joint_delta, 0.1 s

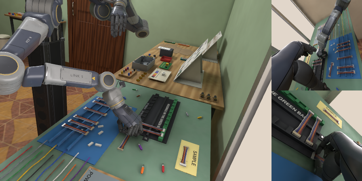R joints 68 61 -115 104 19 -55 64, 468 -233 -3, 2 -1 -100, 100 -4 2, 3, tips 10 34 107, 18 59 108, 6 45 63, -10 42 56, -22 42 51. L joints 47 75 -42 144 96 -84 27, 248 37 319, 10 -24 -97, -37 89 -25, 96, tips 15 12 123, 21 -106 124, 4 -106 125, -13 -107 122, -28 -104 102. Torso joints 581. Base. Camera 634 -815 490, -25 87 -44, 94 33 12

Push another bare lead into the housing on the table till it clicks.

R489493499502500502503497t510521487i504481487m500500500r500500500l500500500 L505496502499504498494500 B500500500
